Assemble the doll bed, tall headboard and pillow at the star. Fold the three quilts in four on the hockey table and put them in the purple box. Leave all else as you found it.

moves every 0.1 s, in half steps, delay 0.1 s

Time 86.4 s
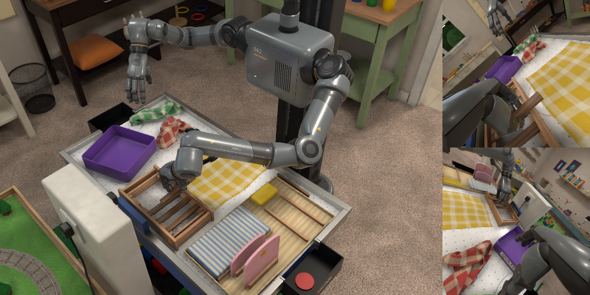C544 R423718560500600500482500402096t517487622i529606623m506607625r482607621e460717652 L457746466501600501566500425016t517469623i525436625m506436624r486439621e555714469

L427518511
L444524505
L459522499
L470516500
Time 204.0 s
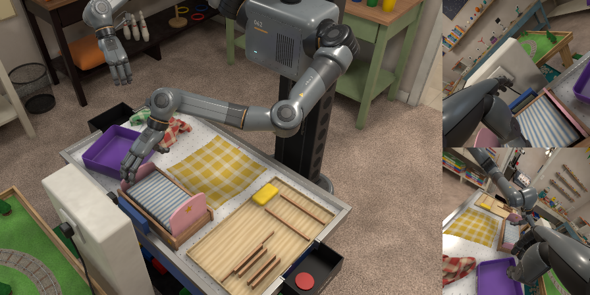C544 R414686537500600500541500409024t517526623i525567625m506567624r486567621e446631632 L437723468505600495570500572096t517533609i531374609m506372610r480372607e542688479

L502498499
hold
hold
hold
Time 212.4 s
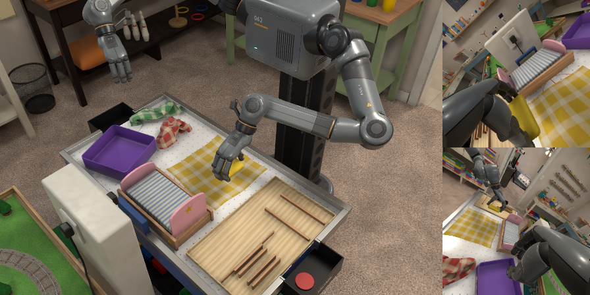C544 R414686537500600500541500409024t517526623i525567625m506567624r486567621e446630632 L498733474501600500570499572086t517509623i528407624m506406624r484414621e603698469

L433488467
L438492458e447488489
L442496449
L445500445
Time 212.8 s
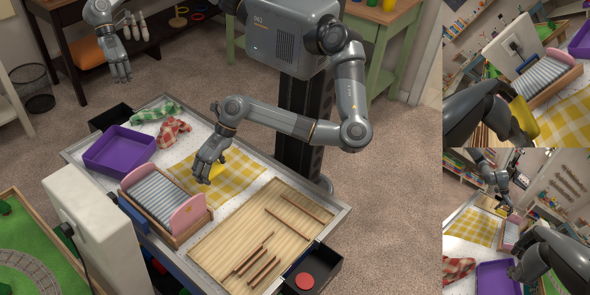C544 R414686537500600500541500409024t517526623i525567625m506567624r486567621e446630632 L483731467501600500570499571086t517509623i528407624m506406624r484414621e589698467

L445500445
L445500445
L446504445
L450510447
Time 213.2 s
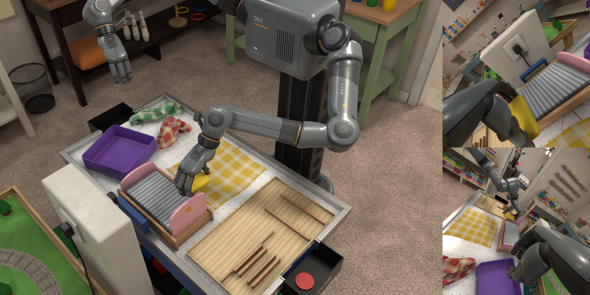C544 R414686537500600500541500409024t517526623i525567625m506567624r486567621e446630632 L470731454501600501570499571086t517509623i528407624m506406624r484414621e576695467

L463520454
L475528461
L488528472
L493520481e496498500
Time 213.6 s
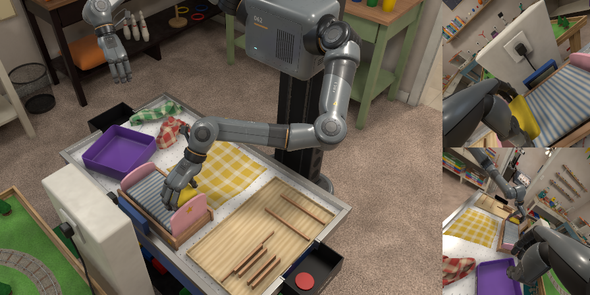C544 R414686537500600500541500409024t517526623i525567625m506567624r486567621e446630632 L463735445502600501570498571086t517509623i528407624m506406624r484414621e570694467

L497510490
L501504493
L503502496
hold
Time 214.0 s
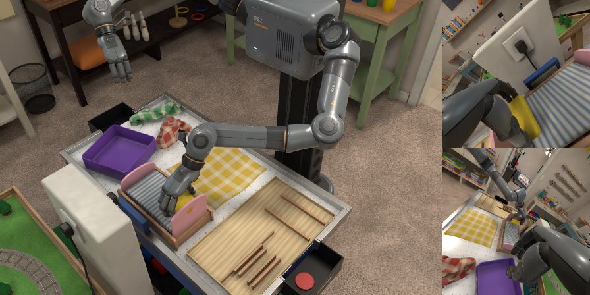C544 R414686537500600500541500409024t517526623i525567625m506567624r486567621e446630632 L461737443501600500570499571086t517509623i528407624m506406624r484415621e569694467

hold
L502504499499498498500
L500508500495498496500
L497510504493500495500
L495512507492500493500
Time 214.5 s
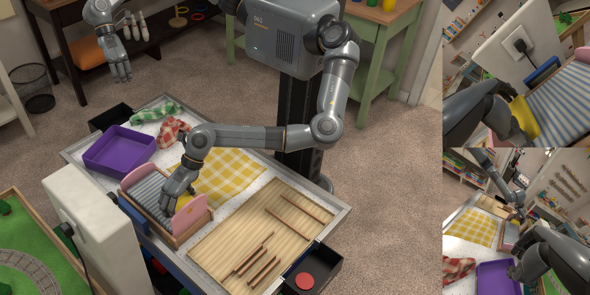C544 R414686537500600500541500409024t517526623i525567625m506567624r486567621e446630632 L461738443503600498570500571086t517509623i528407624m506406624r484414621e568694468

L494516510490500489500
L490518512487500489500
L493518508489500492500
L496520505495500494500
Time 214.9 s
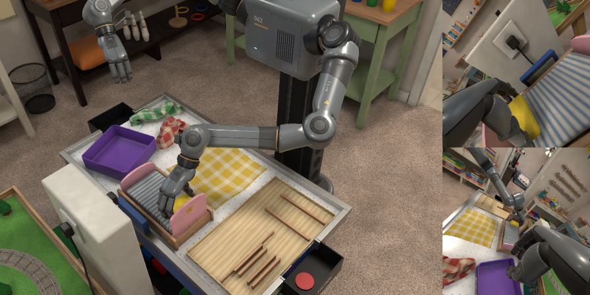C544 R414686537500600500541500409024t517526623i525567625m506567624r486567621e445630632 L460742444510599490570500571086t517509623i528407624m506406624r484414621e564694469

L500518500
L500512500
hold
hold
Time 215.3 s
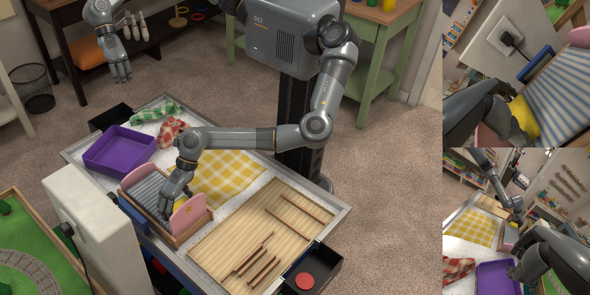C544 R414686537500600500541500409024t517526623i525567625m506567624r486567621e445630632 L460745444512599488570500572086t517509623i528407624m506406624r484414621e562695471

hold
Lt500487503i500509501m499504500
hold
L500502500
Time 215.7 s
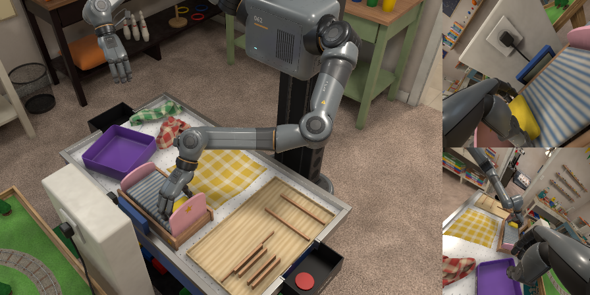C544 R414686537500600500541500409024t517526623i525567625m506567624r486567621e445630632 L460745445512599488570500571086t517509623i528407624m506406624r484414621e562695471

hold
L499504503
L499506503
L500500500
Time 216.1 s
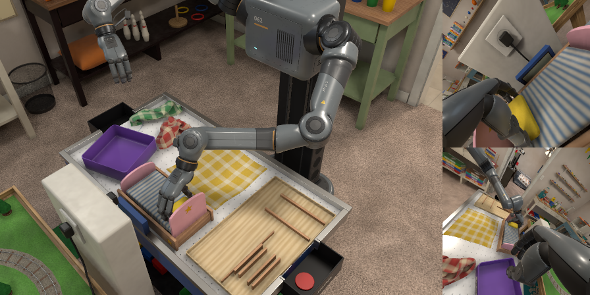C544 R414686537500600500541500409024t517526623i525567625m506567624r486567621e446630632 L459746445512599488570500571086t516509623i528407625m506406624r484414621e562695471

hold
hold
hold
hold
hold
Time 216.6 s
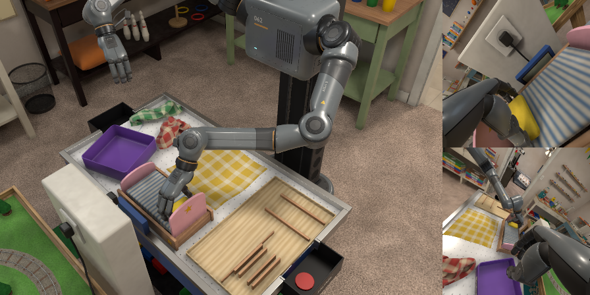C544 R414686537500600500541500409024t517526623i525567625m506567624r486567621e446630632 L459746445512599489570500571086t516509623i528407625m506406624r484414621e562695471

hold
hold
Lt503487503i500509500m499504500
hold
Lt502490502i500507500m499503500
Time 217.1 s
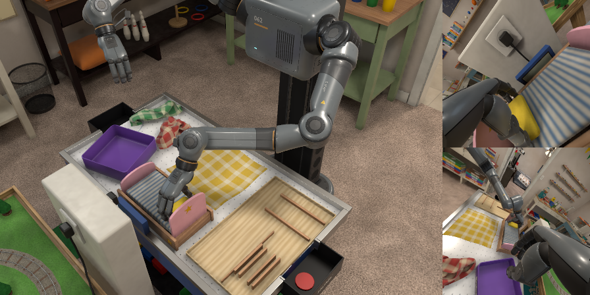C544 R414686537500600500541500409024t517526623i525567625m506567624r486567621e445630632 L460746445512599489570500571086t517509623i528407624m506406624r484414621e562695471

L502500499498500501500t500497501i500502501m500501500
Lt499501500i500500501m500499500
Li500499500m500498500r500498500
Lt499501500i500498500m500498500r500497500
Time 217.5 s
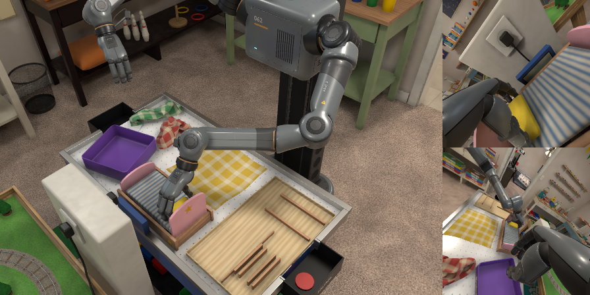C544 R414686537500600500541500409024t517526623i525567625m506567624r486567621e445630632 L460745444512599488570500571089t517511623i528405625m506405624r484414621e563695471

Lt499502499i500497500m500497500r500496500
Lt500505497i501493500m500493500r499493500
Lt500507496i501489498m500488499r499486500
Lt500504498r498483499
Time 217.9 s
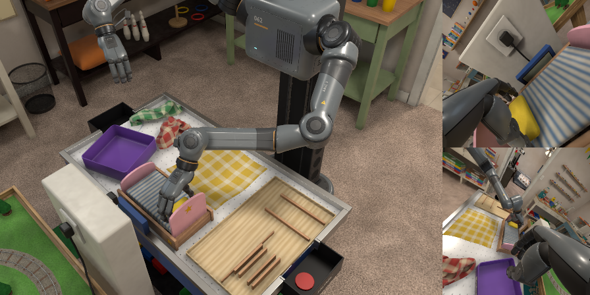C544 R414686537500600500541500409024t517526623i525567625m506567624r486567621e445630632 L460746444512599488570500571096t516513621i529400625m506399625r483408621e563695471

Lt500501501
Lt501496502m500499500
Lt501497501r500498500
Lt500498501
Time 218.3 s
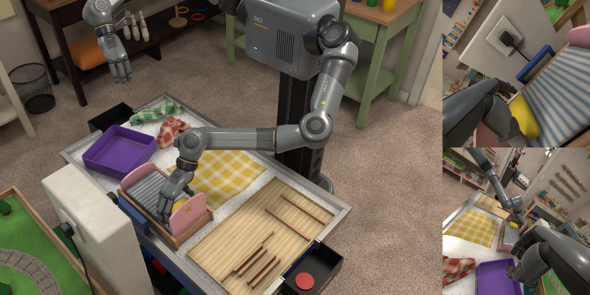C544 R414686537500600500541500409024t517526623i525567625m506567624r486567621e445630632 L460746444512599488570500571096t517515621i529393623m506392624r482393620e563695471

hold
hold
L499490503
L497480504
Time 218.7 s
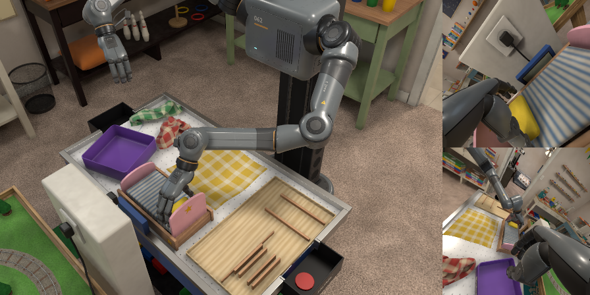C544 R414686537500600500541500409024t517526623i525567625m506567624r486567621e445630632 L460745445512599488570500571096t517514621i529393623m506392624r482392620e563695471

L498468505
L500460509
L503450519504500503500
L509448527507500505500
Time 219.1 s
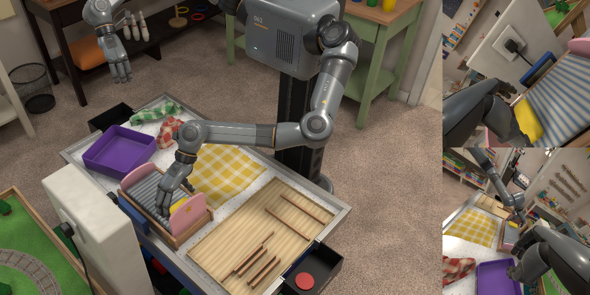C544 R414686537500600500541500409024t517526623i525567625m506567624r486567621e445630632 L459738446512599488570500571096t517514621i529393623m506392624r482392620e562694470

L517456527507500505500
L517466527505500506500
L514478522505500506500
L510486515
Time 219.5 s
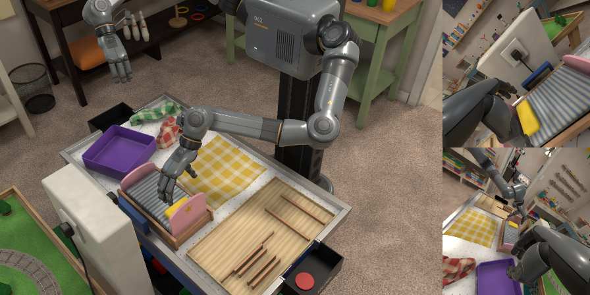C544 R414686537500600500541500409024t517526623i525567625m506567624r486567621e445630632 L462729453507600493570501571096t517514621i529393623m506392624r482392620e566693468

L505492509503500501500
hold
hold
B499500500
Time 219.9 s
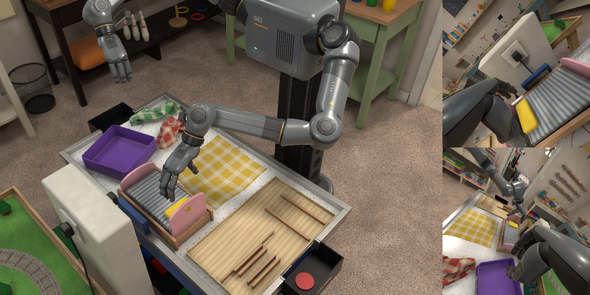C544 R414686537500600500541500409024t517526623i525567625m506567624r486567621e445630632 L463728454506600494570500571096t517514621i529393623m506392624r482392620e568694468

B490500500
B475500500
B461500500
B455500500
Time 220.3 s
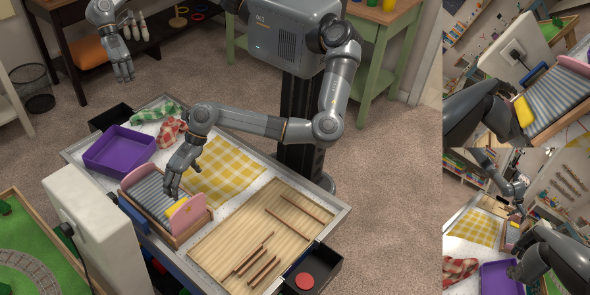C544 R418687541501600500541500409024t517526623i525567625m506567624r486567621e449630635 L466729458506600495570499571096t517514621i529393623m506392624r482392620e571694471

B458500500
B469500500
B486500500
hold
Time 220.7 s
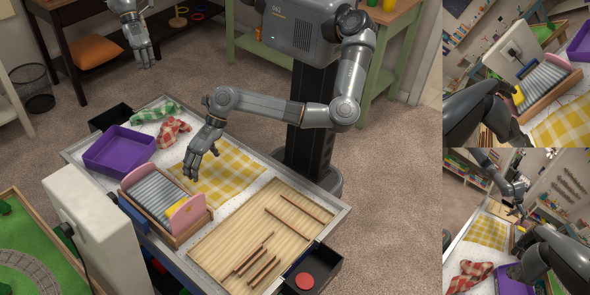C544 R431685555499600499541499409024t517526623i525567625m506567624r486567621e462630648 L480727472505600494570501571096t517514621i529393623m506392624r482392620e584694484

hold
hold
hold
L505494504
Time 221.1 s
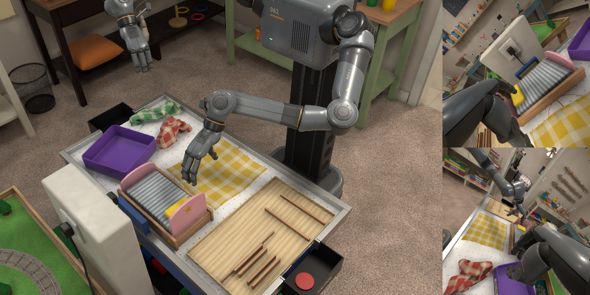C544 R430686553500600500541500409024t517526623i525567625m506567624r486567621e461630648 L478728470506600494570500571096t517514621i529393623m506392624r482392620e583694484

hold
hold
hold
hold
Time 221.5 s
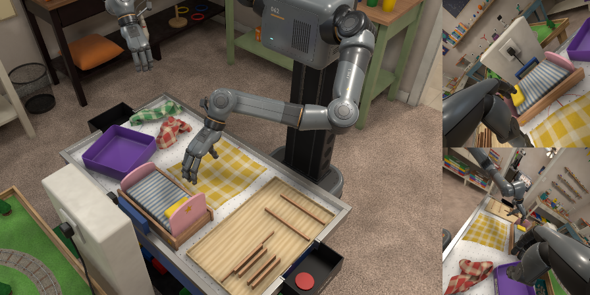C544 R430686553500600500541500409024t517526623i525567625m506567624r486567621e461630648 L478728470506600494570500571096t517514621i529393623m506392624r482392620e583694484

hold
hold
Lt500499500
Li500501501
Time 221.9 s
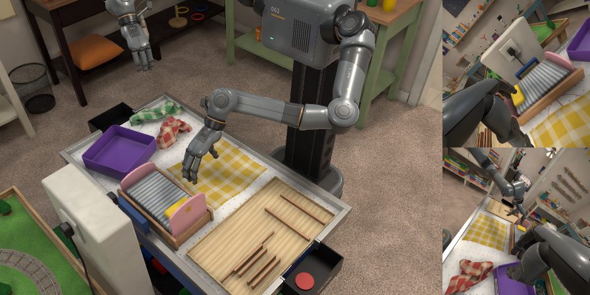C544 R430686553500600500541500409024t517526623i525567625m506567624r486567621e461630648 L478728470506600494570500571096t517514621i529393623m506392624r482392620e583694484

Lm500501501r500501500
hold
hold
hold
hold
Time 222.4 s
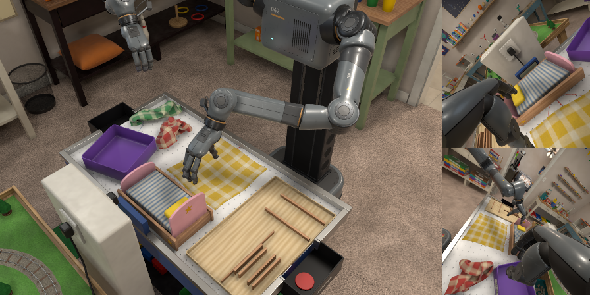C544 R430686553500600500541500409024t517526623i525567625m506567624r486567621e461630648 L478728470506600494570500571096t517513621i529394623m506393625r482393621e583694484

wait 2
R503500492498500501500
R503500476493498504500
R506500456487496505500
R512500440483496507500
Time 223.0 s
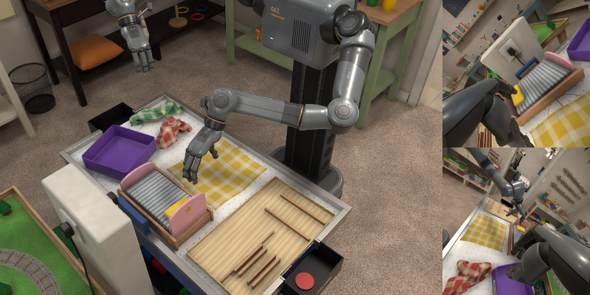C544 R430686550498600496542497409024t517526623i525567625m506567624r486567621e460630646 L478728470506600494570500571096t517513621i529394623m506393625r482393621e583694484

R517500424478496509500
R520498408472498510500e484518474
R526496398466498509500e482524469
R532496389463500508500e480528465
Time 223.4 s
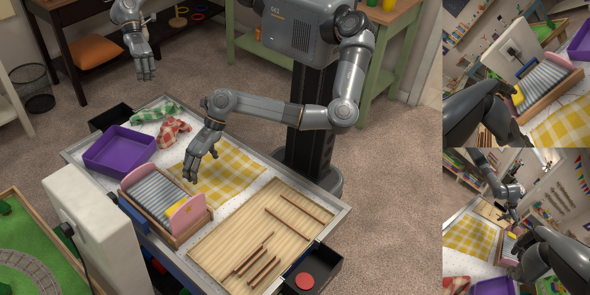C544 R433685534493598481545486412024t517526623i525567625m506567624r486567621e458632642 L478728470506600494570500571096t517513621i529394623m506393625r482393621e583694484

R537492384461504507500e479532459
R538490383460510505500e480542461
R540488387459514503500e481550458
R538488395460520501500
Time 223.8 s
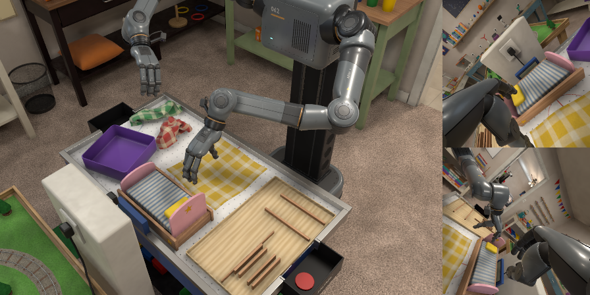C544 R441683509489589456543465417024t517526623i525567625m506567624r486567621e454639633 L478728470506600494570500571096t517513621i529394623m506393625r482393621e583694484

R531490407462526497500
R521494424468534494500
R510500441474540489500e495580469 Le500500500
R505508457483542484500e499590469
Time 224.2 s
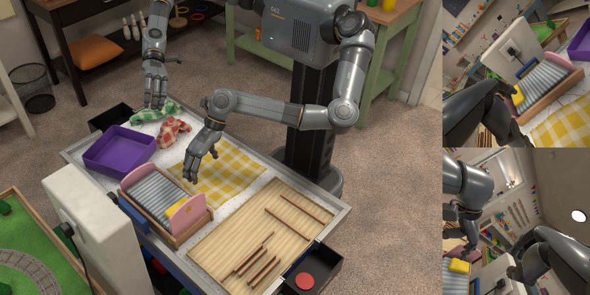C544 R447681488480576438527443422024t517526623i525567625m506567624r486567621e451652625 L478728470506600494570500571096t517513621i529394623m506393625r482393621e583694484

R499522476493544481500e506594472
R495534494500546478500e513598477
R491544509508546476500e520600483
R491558527516542474500e527596486
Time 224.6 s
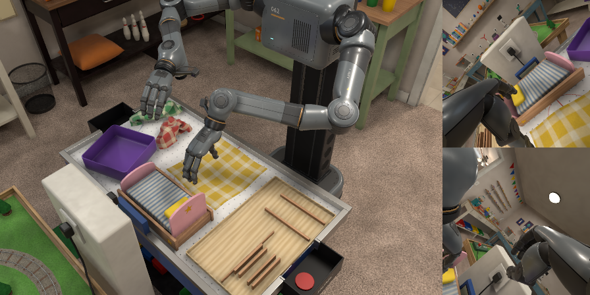C544 R447685482471575440494436423024t517526623i525567625m506567624r486567621e452670619 L478728470506600494570500571096t517513621i529394623m506393625r482393621e583694484

R493566542523538470500e532590492
R495572552526534468500e536584495
R502572560529528469500e538576498
R508570563532522470500e538568500
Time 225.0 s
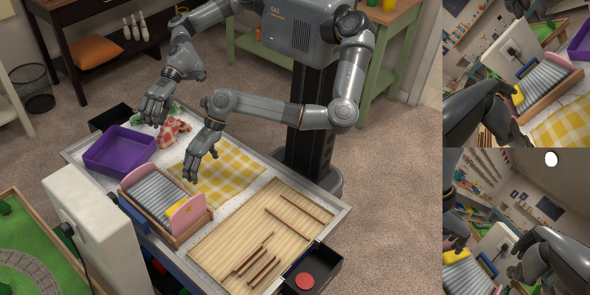C544 R446699491475588460460453421024t517526623i525567625m506567624r486567621e458689617 L478728470506600494570500571096t517513621i529394623m506393625r482393621e583694484

R513564563532516470500e537560501
R514558562529512474500e534550505
R516548557525508478500e531542504
R514538549521506480500e527534504
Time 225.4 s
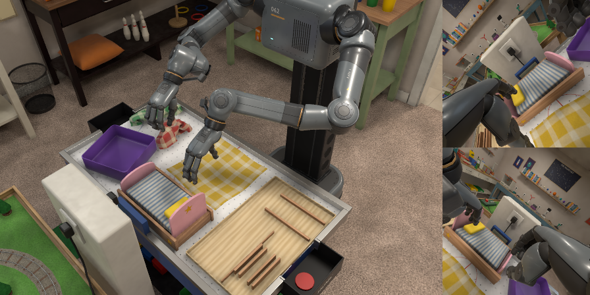C544 R448713505492598483443481420024t517526623i525567625m506567624r486567621e466702618 L478728470506600494570500571096t517513621i529394623m506393625r482393621e583694484

R512528536517504485500e522524502
R508518525511502490500e514514502
R506510515506502495500e507508501
hold
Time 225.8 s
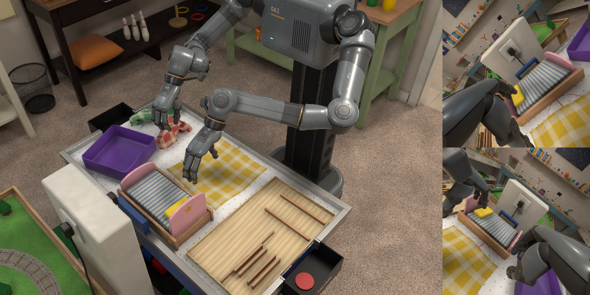C544 R451720514503600495439498421024t517526623i525567625m506567624r486567621e471708619 L478728470506600494570500571096t517513621i529394623m506393625r482393621e583694484

hold
hold
hold
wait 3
R501508497t500497500i500503500m500503500r500503500 L504504500t500490502i500502501m500503500r500504500
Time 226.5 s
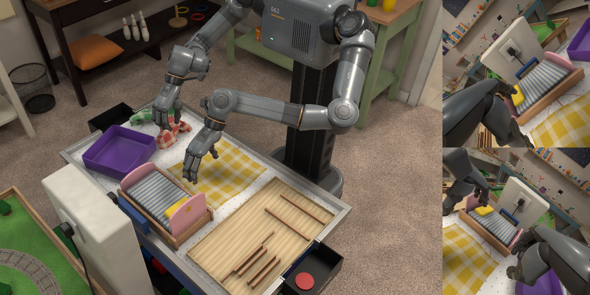C544 R452720514504600496439499421024t517526623i525567625m506567624r486567621e471708619 L478728470506600494570500571096t517513621i529394623m506393625r482393621e583694484

R502516495t500492500i501509500m500509500r499509500 L509510500501502502500t500484502i499508501m500508500r501510500
R503524492t500491500i501510500m500510500r499510500 L513518500504504503500t500482502i499511501m500511500r501513500
R502528487 L520522499505506504500t500486501i499512501m500511500r501513500
R503538485 L524528499505508506500t500487500i499512500m500512500r501513500
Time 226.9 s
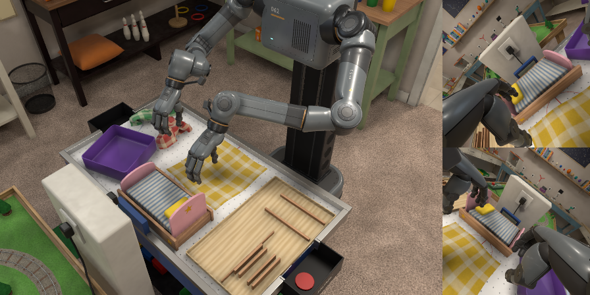C544 R452724513504600496439499421040t517519623i526575625m506575624r485576621e472709619 L480731470504600496571500570077t517497624i528404625m506402625r483405621e586695484

R505546484 L527534500505508506500t500488500i499512500m500512500r501513500
R506548481 L529538499507508505500t500492500i499510500m500512500r501512500
R506548481500498500500 L527538500507508505500i499510500m500512500r500505500
R502550483 L524540499507508505500t500495500i500501500m500500499
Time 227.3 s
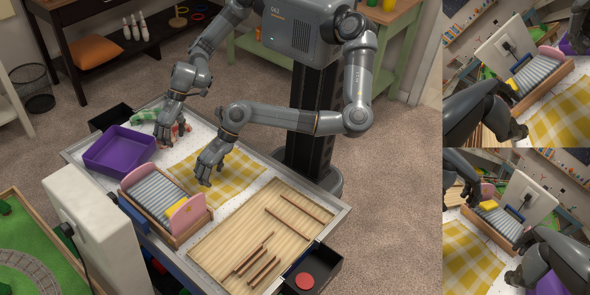C544 R453734509504600497439500421043t517517623i526577625m506577624r485578621e474711617 L486738470500600500576500565051t517485624i527417625m506417625r484420621e595698484

R503550485 L521540498505506506500t500501500i500501500m500501500r500502500
R502550487 L516542496504504503500t500501500i500502500m500501500
R503550489 L508544494t500494499i499508499m500506500
R502552490 L502546495t500500499i500502500m500502500
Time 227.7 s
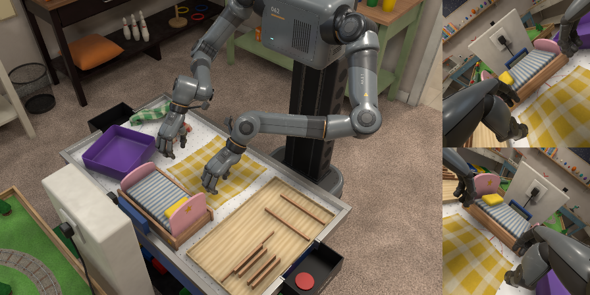C544 R454745506504600497439500420043t517517623i526577625m506577624r485578621e477714616 L490747470497600504578500562047t517484624i526421625m506420625r485422621e602701486

R501552493 L499544494t500497500i500502500m500501500
R502544495 L499538494t500503500i500498500m500501500e498506505
R503536496 L499532494m500501500e499504503
R501526497 L500524496e499504503
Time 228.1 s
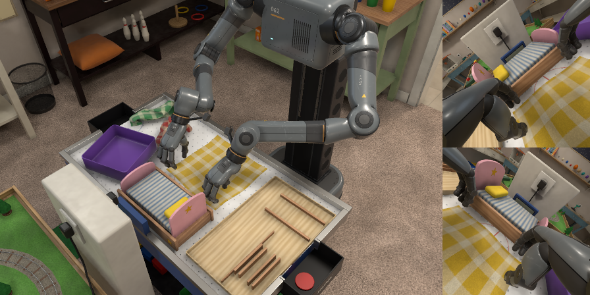C544 R454755504504600497439500421043t517517623i526577625m506577624r485578621e480716615 L490756468497600504578500562042t517482623i526423625m506423625r485422621e601704487

R502520499 L499516498
R500510500 L499508498
hold
hold
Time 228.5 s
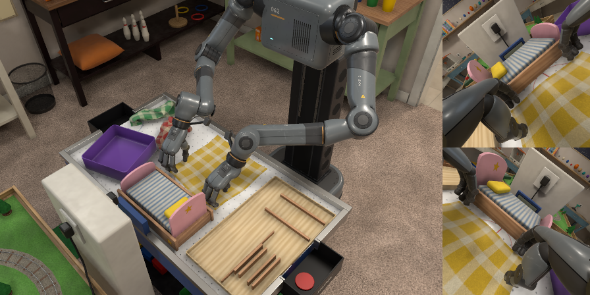C544 R454759504504600497439500421043t517517623i526577625m506577624r485578621e481717615 L490759468497600504578500562044t517483623i526423625m506423625r485422621e601704488

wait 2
R500504500 L501504502
R503510501 L501510502499500503500
R503512501500502500500 L501512502
R503510501 L503510501
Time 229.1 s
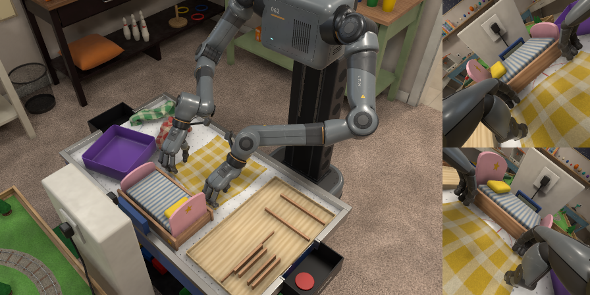C544 R454760504504600497439500421043t517517623i526577625m506577624r485578621e481717615 L490760468496600503578501562044t517483623i526423625m506423625r485422621e601705488

R501506502 L503506501
hold
hold
R500500500
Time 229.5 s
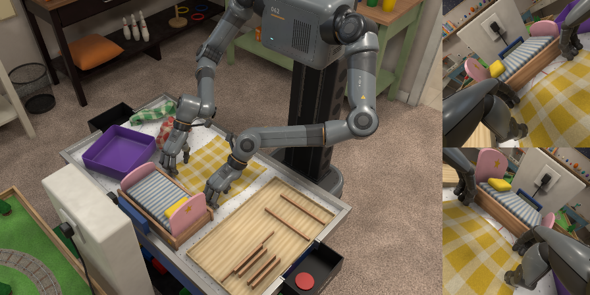C544 R454761504504600497439499421043t517517623i526577625m506577624r485578621e482717615 L490762468496600503578501562044t517483623i526423625m506423625r485422621e602705489

hold
R500502500 L498502501
R500504500 L498506501
R500506500 L500506500
R500508500 L500506500
R502508499 L500506500
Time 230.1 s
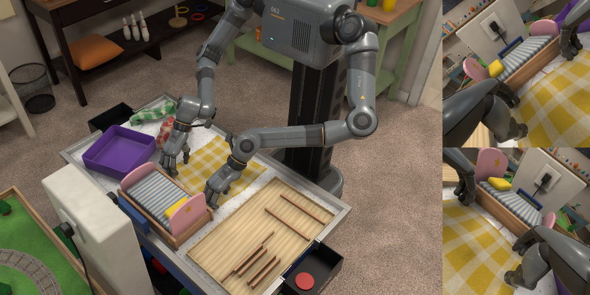C544 R454762504504600497439500421043t517517623i526577625m506577624r485578621e482717615 L490762468496600503578501562044t517483623i526423625m506423625r485422621e601706489

R503508501 L500508500
L500508500
Rt500499500 L500508500
R500508500m500500501
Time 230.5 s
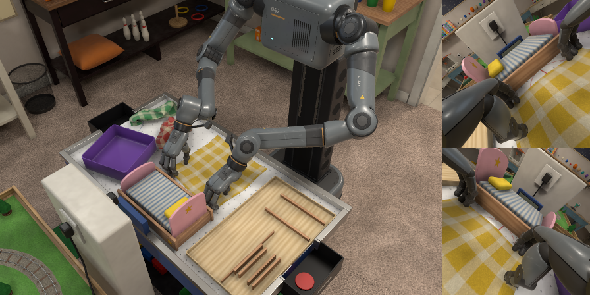C544 R454762504503600496439499421043t517517623i526577625m506577624r485578621e482718615 L490763468496600503578502562044t517483623i526423625m506423624r485422621e601706490

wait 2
Rt500502500i500497500m500498501r500497500 Lt500498500i500503500m500503500r500502500
Rt500505500i500495500m500496500r500495500 Lt500495500i500505500m500505500r500505500
Rm500495500
Rt500504500i500495500m500495500r500495500 Li500505500m500505500r500505500
Rt500504500i500495500m500496500r500495500 Lt501496500i500504500m500505500r500504500
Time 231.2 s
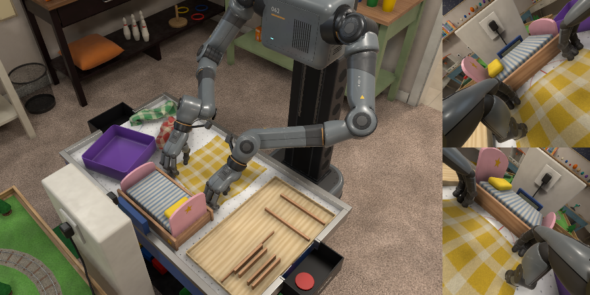C544 R454762504503600496439499421037t517519623i526573625m506574624r485574621e482718615 L490763468496600503578501562038t516481623i526427625m506427624r485426621e601706490

R500510500i500495500m500496500r500495500 Li500504500r500504500
Rt500504500i499495500m500496501r500495500 L501510497t500496500i500504500m500504500r500504500
Rt500505500i499495500m500496501r500495500 Lt500496500i500504500m500504500r500504500
R498508501i499494500m500496501r500495500 Lt500495500i500504500m500504500r500504500
